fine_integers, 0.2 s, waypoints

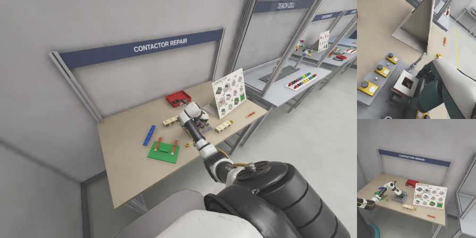R 481 -475 77, 11 1 -99, 4 -100 -1, 28, tips 16 17 124, 14 75 125, 6 45 62, -10 43 56, -22 41 51. Base. Head -32 46. Camera 61 -47 708, 59 -36 -72, -52 -85 0
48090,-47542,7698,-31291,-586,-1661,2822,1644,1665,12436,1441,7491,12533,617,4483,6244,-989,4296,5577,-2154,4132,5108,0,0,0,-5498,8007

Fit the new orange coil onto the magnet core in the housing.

48090,-47542,7098,-31285,-690,-1671,1312,1845,4966,11536,1918,4393,11556,619,4487,6239,-1022,4238,5591,-2102,4106,5162,30,65,-11,-5493,8007
